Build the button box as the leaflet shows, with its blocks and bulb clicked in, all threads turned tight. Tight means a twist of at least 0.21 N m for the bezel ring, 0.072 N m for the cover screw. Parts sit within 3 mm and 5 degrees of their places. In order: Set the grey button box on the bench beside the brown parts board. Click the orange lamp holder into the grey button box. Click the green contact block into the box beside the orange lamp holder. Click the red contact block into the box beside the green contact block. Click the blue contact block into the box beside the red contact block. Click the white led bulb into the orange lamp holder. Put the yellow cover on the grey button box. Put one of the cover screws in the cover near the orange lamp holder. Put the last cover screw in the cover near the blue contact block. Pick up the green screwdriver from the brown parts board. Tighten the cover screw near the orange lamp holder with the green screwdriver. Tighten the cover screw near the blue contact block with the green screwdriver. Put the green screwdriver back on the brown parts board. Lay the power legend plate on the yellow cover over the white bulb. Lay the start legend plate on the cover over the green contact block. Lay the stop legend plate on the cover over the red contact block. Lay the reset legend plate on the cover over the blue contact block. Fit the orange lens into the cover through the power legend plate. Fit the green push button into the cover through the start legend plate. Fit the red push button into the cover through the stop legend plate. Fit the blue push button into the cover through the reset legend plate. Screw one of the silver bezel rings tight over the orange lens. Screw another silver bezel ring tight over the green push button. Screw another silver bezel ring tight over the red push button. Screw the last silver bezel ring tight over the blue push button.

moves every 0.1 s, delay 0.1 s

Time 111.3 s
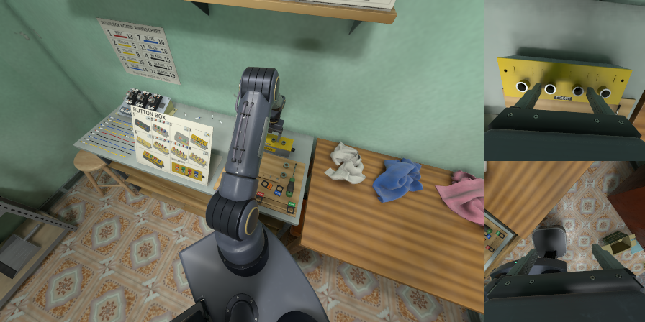C555 R617598229500600500550500414110e561533174 L536675407500600500594500466090e511565353 E560555

L499465462
L499480446
L499491436
L499497434
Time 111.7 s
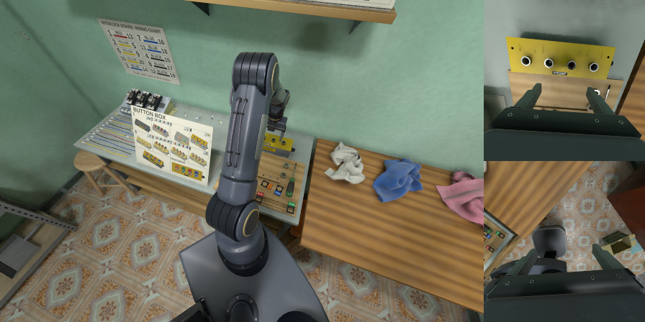C555 R617598229500600500550500414110e562533174 L535662393500600500594500466087e507551342 E560555

L499500433499500500493
L499503437
L499513445500500500493
L499524458
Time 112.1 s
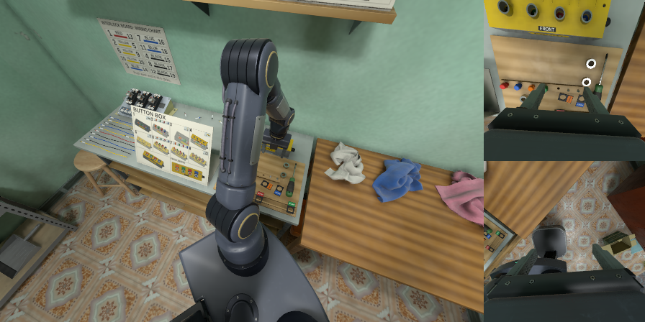C555 R617598229500600500550500414110e562533174 L535662367500600500594500466076e503542330 E560555

L499532475499500500493
L499534489e520517519
L499529497499500500493e517517519
L499522499500500500500e513514514
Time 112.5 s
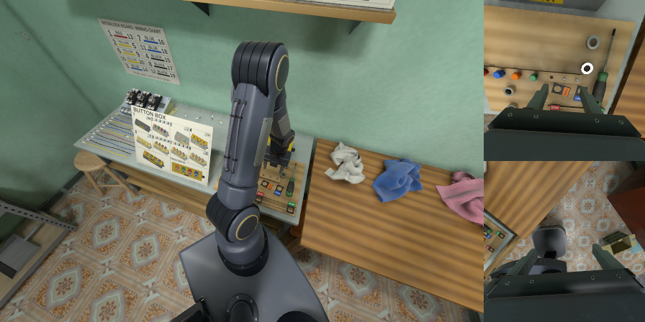C555 R617598229500600500550500414110e562533175 L535672356500600500594500466062e509544333 E560555

L500511499501500500493
L499504499
L499499499500500500493
hold
